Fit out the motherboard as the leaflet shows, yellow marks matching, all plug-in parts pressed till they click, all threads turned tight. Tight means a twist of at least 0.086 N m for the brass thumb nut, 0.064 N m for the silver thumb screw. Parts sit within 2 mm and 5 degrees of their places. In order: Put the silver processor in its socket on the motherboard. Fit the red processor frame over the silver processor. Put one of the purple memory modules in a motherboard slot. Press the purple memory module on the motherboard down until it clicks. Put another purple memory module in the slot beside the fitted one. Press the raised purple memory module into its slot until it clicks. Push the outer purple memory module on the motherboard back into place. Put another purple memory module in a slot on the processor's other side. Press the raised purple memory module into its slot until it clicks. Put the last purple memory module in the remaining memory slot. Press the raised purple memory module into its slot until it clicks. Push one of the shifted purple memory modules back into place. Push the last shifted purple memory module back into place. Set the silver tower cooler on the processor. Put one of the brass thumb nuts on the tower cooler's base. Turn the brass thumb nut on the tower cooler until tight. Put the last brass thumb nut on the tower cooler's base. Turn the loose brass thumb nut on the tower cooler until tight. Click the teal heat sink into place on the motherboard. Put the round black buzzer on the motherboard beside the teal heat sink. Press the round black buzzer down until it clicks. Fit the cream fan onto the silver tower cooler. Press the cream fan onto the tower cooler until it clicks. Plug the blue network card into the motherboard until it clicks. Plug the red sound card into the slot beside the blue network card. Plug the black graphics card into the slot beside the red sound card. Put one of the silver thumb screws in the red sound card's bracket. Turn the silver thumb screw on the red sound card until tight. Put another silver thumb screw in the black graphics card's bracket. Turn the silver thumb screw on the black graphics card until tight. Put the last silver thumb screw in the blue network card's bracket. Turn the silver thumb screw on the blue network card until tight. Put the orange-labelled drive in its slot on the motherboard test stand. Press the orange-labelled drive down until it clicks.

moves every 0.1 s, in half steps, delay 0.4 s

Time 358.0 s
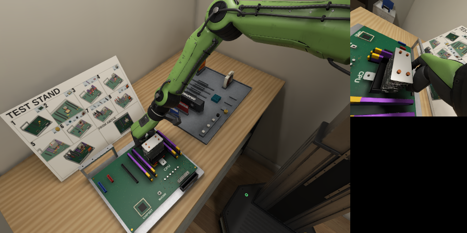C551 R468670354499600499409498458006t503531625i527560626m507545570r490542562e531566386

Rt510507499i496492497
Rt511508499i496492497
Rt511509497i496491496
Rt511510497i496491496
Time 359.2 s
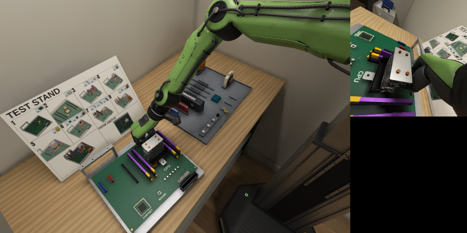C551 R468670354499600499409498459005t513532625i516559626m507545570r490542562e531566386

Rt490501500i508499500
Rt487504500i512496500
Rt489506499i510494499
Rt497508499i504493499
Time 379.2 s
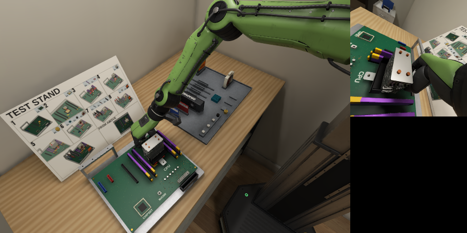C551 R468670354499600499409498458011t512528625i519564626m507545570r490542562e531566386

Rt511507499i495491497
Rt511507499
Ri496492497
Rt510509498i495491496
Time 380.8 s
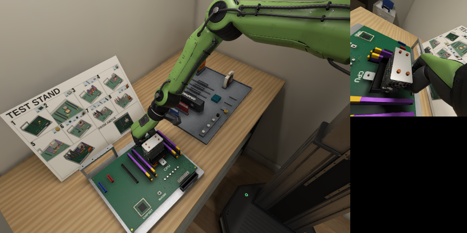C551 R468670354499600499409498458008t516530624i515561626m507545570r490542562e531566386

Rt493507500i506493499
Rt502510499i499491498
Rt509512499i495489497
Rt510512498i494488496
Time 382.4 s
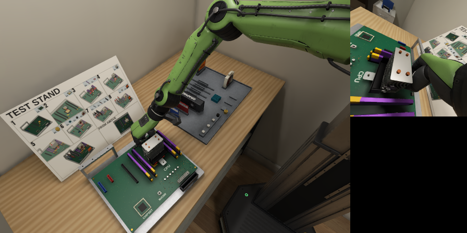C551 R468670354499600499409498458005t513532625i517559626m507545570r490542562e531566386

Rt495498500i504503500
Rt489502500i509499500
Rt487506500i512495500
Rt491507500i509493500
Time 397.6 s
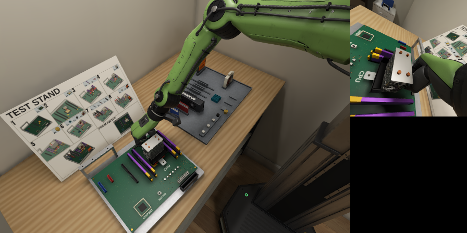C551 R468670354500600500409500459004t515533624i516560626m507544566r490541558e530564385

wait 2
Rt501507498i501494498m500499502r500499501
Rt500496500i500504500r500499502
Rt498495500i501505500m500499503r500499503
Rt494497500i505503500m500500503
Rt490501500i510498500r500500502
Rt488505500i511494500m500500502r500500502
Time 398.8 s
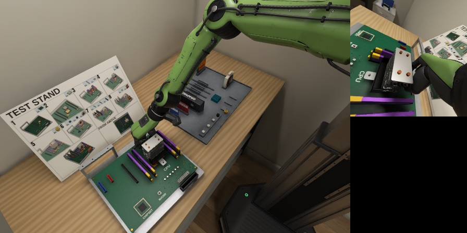C551 R468670354500600500409500459010t509529624i522564626m507544567r490542559e530564385

Rt512508499i495491497m500500501
Rt512508498
Ri495491496
Rt512509497
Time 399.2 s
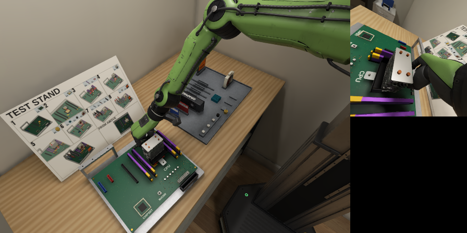C551 R468670354500600500409500459000t504538624i526555625m507544568r490541561e530564385

Rt512511496i495490495m500500501r500500501
Rt512512495
Ri496489495
Rt511514495
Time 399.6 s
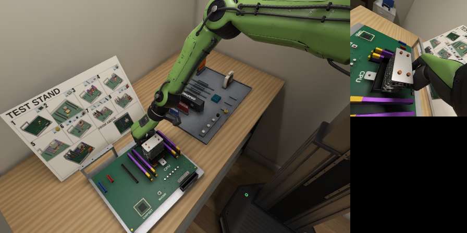C551 R468670353500600500409500459000t506536624i525556626m507544569r490541561e530564385

hold
Rt506499500i497502500
Rt506496500i497505500
Rt505495500i498505500
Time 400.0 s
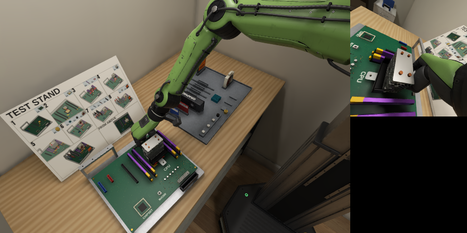C551 R468670353500600500409500459003t509533624i519558626m507544570r490541562e530564385

Rt498497500i502503500
Rt491500500i508500500
Rt487505500i512496500
Rt489507500i511494500
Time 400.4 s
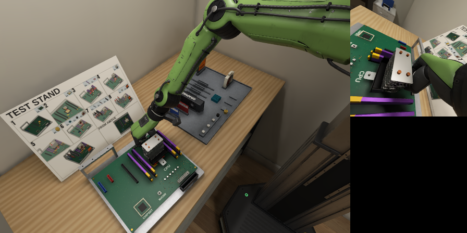C551 R468670354500600500409500459008t516530624i515563626m507544570r490541562e530564385

Rt496508499i504492499
Rt505511499i497489498
Rt510513498i493487496
Rt512508499
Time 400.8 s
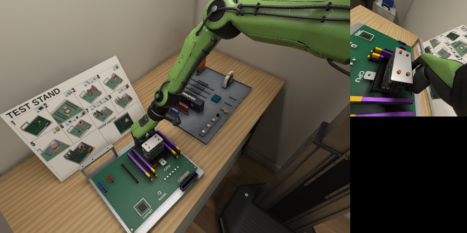C551 R468670354500600500409500459007t505531624i526562626m507544570r490541562e530564385

Ri496491497
hold
Rt511508498i496491496
Rt511509498i495490496
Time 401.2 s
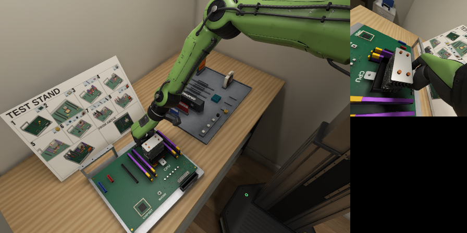C551 R468670354500600500409500459000t505538624i526555626m507544570r490541562e530564385

Rt512509497i495490495
hold
Rt513511496
Ri498490496
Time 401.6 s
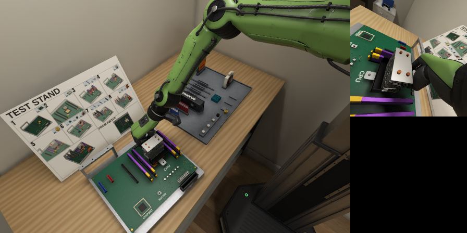C551 R468670354500600500409500459000t506537624i524556626m507544570r490541562e530564385

Rt510512497i498489496
Rt508506499i499494498
Rt506497501i500503500
Rt505494501i501506500
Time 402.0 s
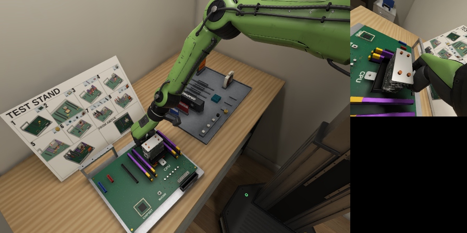C551 R468670353500600500409500459000t505536623i521557625m507544570r490541562e530564385

Rt505494501i499506500
Rt504496500i498503500
Rt504498500i496502500
Rt504499500i496501500
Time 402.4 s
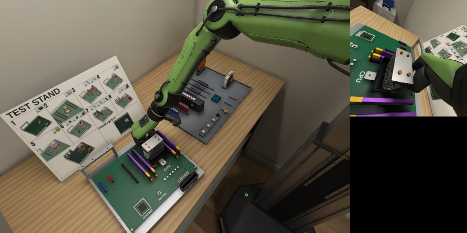C551 R468670353500600500409500459004t507533624i521560626m507544570r490541562e530564385

Rt499500500i501500500
Rt501500500i499500500m500500503r500500502
Ri498500500m499500505r500500504
hold
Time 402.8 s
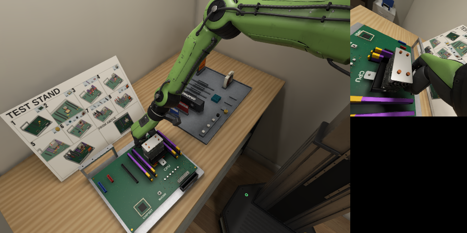C551 R468670354500600500409500459011t513529624i518565626m507544570r490541562e530564385

R500492500e502494500
R500478500e502480500
R500460500e498462498
R502450500e494450498
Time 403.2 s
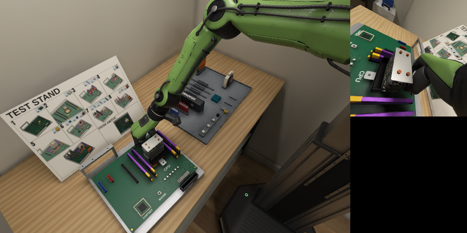C551 R468670354500600500409500459011t514528624i516565626m506544573r490541565e530564385

R502446500e494446496
R502452500e500454500
R502466500e508470504
R502484500e506488504
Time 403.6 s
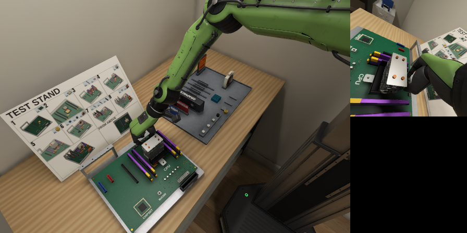C551 R468664354500600500409500459011t515528624i516565626m506544575r490541566e530560385

hold
hold
hold
hold
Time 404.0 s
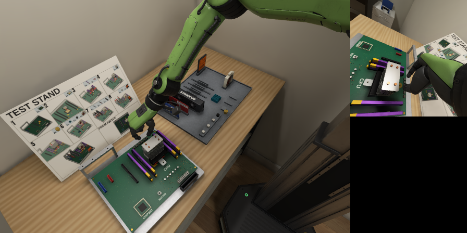C551 R468656354500600500409500459011t515528624i516565626m506544575r490541566e530550385

R498482502499496488500t500497501i499503500
R494468502495490474500
R492466500491488472500
R492470502489486475500i500501500
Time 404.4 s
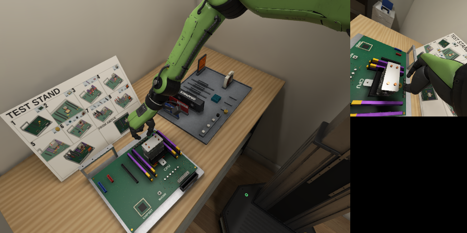C551 R468656354500600500409500459011t515528624i516565626m506544575r490541566e530550385

R483466517490480490500
R474462533496472502500
R478466539500468508500
R488474535502466510500
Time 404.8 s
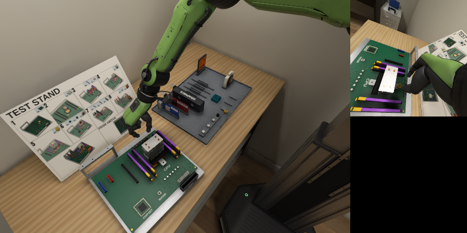C551 R468650354516599496413512453015t514526625i515568626m506544575r490541566e523542379

R505482530500464508500
R521488525496464504500
R539494524494464500500
R553500523492464498500
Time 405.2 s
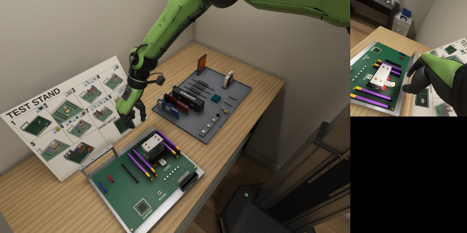C551 R463643360516599497425510435015t514525625i515568626m506544575r490541566e522541378

R569506521488466493500
R583510522484470491500
R593516525483474489500
R599518529483480489500
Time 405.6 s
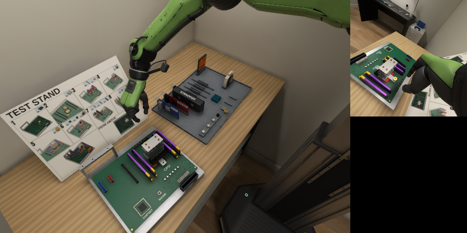C551 R468641366515599498444506417015t514525625i515568626m506544575r490541566e524543380

R599518533483488489500
R598518537485492489500
R598522541486498491500
R596524541488504493500
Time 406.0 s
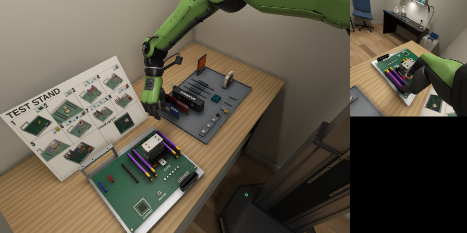C551 R486644371522597490463499407015t514525625i515568626m506544575r490541566e529547385

R594526545490510496500
R590528546492512498500
R590530548496516498500
R590532548500518498500
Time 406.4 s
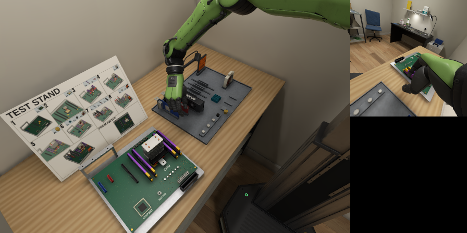C551 R507649379528594480467490406015t514525625i515568626m506544575r490541566e538551391

R590536548504522498500
R586538548506522498500
R588540546508524498500
R584542544510524498500
